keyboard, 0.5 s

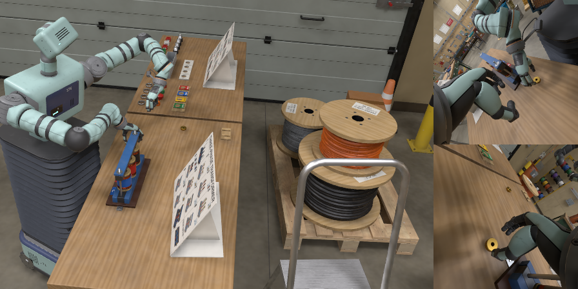R -322 1212 1716, 0 100 0, 90 0 43, 42, tips 12 12 105, 20 67 105, 5 67 105. L -233 1075 1779, 0 100 0, 33 0 94, 21, tips 14 -16 91, 14 -63 91, 6 -37 62. Base. Camera 2085, 3 58 82, 100 -6 0

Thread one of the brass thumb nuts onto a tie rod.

R> f13 s1 x1 L> a1
